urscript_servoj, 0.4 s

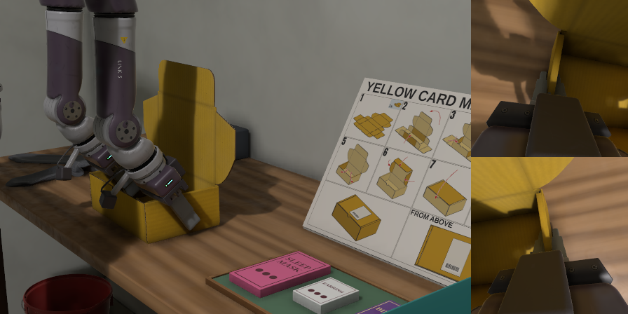R joints -22 53 39 91 23 -37 -1, 473 -75 29, 57 -2 -82, -1 -100 2, 14. L joints -8 47 49 88 9 -39 -1, 474 156 29, 57 2 -82, 0 -100 -2, 14. Torso joints 805. Base. Camera -161 -1139 475, 55 79 -26, 82 -57 -1
servoj([-0.3918, 0.9204, 0.6780, 1.5795, 0.4090, -0.6386, -0.0127]) # right
rq_move(217) # right
servoj([-0.1327, 0.8236, 0.8500, 1.5343, 0.1526, -0.6756, -0.0185]) # left
rq_move(217) # left
set_torso([0.805])
set_base([0.000, 0.000, 0.0000])

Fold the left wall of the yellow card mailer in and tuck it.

servoj([-0.3901, 0.9209, 0.6959, 1.5898, 0.4031, -0.6742, -0.0088]) # right
rq_move(147) # right
servoj([-0.1740, 0.8365, 0.8700, 1.5336, 0.2147, -0.7311, -0.0190]) # left
rq_move(149) # left
set_torso([0.804])
set_base([0.000, 0.000, -0.0003])
